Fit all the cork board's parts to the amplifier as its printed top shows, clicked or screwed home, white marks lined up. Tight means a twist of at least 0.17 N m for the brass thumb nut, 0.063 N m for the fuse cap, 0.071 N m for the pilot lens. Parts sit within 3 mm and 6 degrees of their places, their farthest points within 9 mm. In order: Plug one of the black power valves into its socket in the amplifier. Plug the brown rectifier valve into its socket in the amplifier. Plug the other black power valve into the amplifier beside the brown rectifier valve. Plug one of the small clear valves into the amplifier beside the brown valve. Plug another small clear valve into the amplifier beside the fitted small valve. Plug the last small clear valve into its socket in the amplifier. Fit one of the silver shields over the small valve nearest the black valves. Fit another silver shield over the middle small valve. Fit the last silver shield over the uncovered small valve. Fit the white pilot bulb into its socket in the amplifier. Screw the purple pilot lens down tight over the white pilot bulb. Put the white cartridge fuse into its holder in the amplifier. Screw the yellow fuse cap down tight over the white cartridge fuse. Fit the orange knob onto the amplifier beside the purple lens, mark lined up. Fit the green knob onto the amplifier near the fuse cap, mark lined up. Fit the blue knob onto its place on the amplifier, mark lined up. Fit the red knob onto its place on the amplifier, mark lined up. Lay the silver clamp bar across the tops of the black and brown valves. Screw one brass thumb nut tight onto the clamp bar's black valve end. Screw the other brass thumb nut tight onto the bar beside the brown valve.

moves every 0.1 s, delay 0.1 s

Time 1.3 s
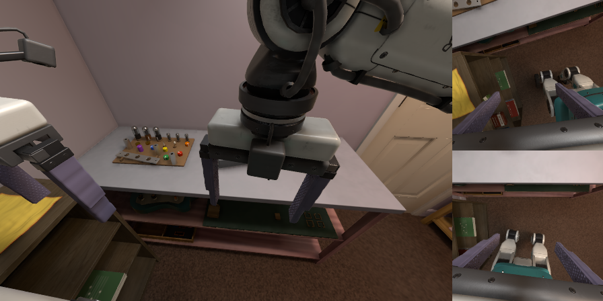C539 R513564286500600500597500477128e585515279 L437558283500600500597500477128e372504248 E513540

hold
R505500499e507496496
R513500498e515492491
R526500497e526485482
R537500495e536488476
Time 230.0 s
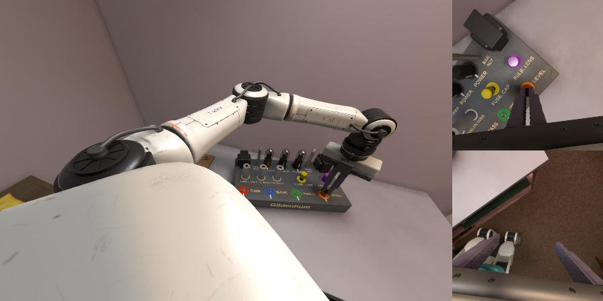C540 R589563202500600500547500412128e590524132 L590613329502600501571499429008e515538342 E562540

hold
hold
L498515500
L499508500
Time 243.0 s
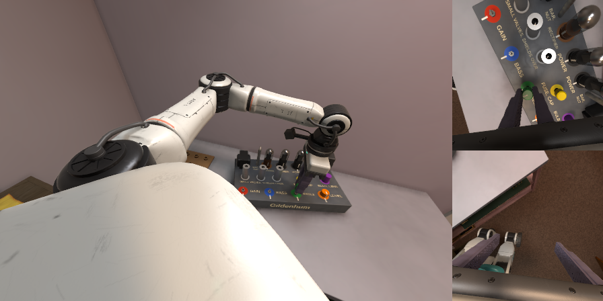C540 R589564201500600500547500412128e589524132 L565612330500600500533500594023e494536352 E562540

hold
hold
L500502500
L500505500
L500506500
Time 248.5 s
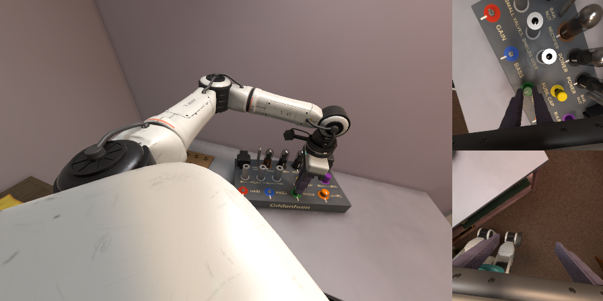C540 R589564201500600500547500412128e589524132 L565612330500600500534500594032e493536353 E562540

hold
L500504500
L500507500
L500508500
L500506500
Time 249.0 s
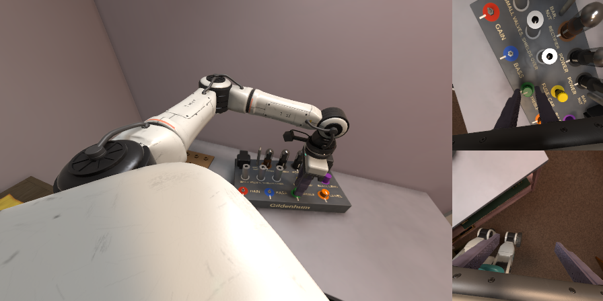C540 R589564201500600500547500412128e589524131 L565614330500600500534500594033e493537353 E562540

L500504500
hold
hold
L500500500500500500467
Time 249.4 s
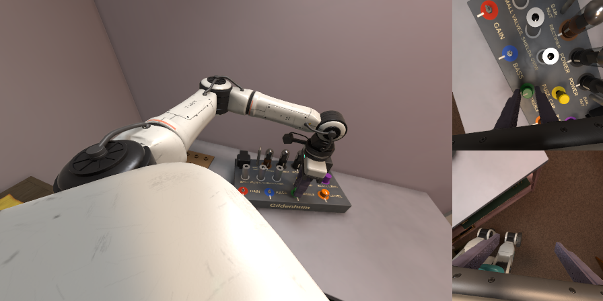C540 R589564201500600500547500412128e589524132 L565616330500600500534500594033e493538352 E562540

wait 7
L500499500
L500498500
hold
hold
L500502500
L500504500500500500510
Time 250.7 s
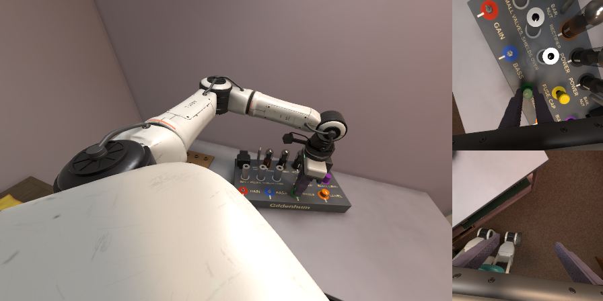C540 R589564201500600500547500412128e589524131 L565616330500600500534500594023e493538352 E562540

L500503500500500500509
L500501500
L500500500
hold
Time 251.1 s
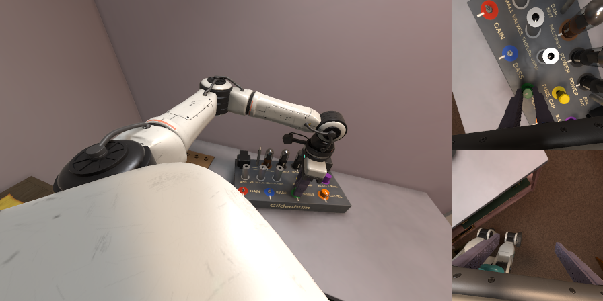C540 R589564201500600500547500412128e589524131 L565616330500600500534500594029e494538352 E562540

hold
hold
hold
Re500500501 L500494500e501493500
L500485500500500500505
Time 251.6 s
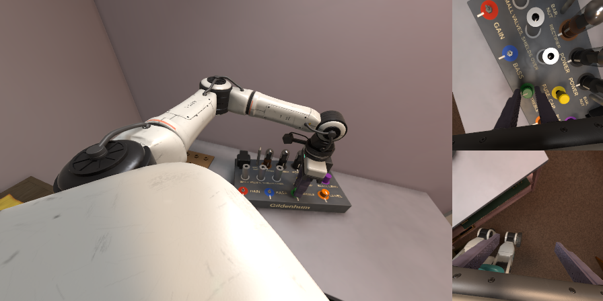C540 R589564201500600500547500412128e589524131 L565615330500600500534500594032e493536352 E562540

L500473500
L499464500500499501500
L498465501
L493472502
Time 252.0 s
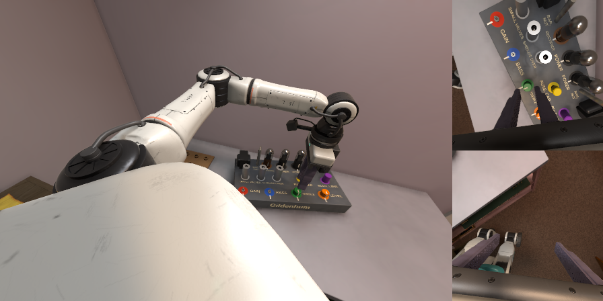C540 R589564201500600500547500412128e589524132 L564601331500600500533500594037e493531352 E562540

L480481508
L466489514
L456496518
L452502520500499500500
